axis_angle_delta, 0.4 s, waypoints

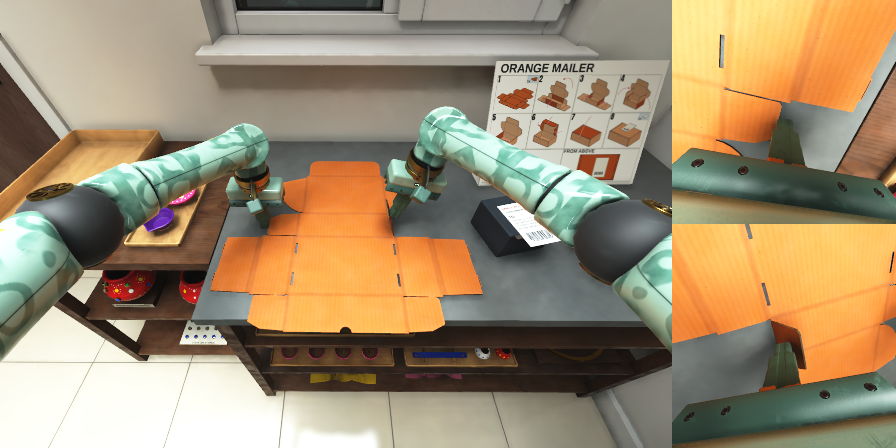R 647 -115 817, 5 24 -97, -3 97 24, 0. L 642 189 772, 0 1 -100, -3 100 1, 0. Base. Head 2 48. Camera 179 3 1290, 67 2 -74, 3 -100 0

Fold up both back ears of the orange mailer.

right position: -0.2 3.8 -3.2; rotation: -0.82 -0.56 -0.08 12.8
left position: 0.0 -0.1 -0.2; rotation: -0.96 0.22 0.17 0.2
base: 0.0 0.0 0.0
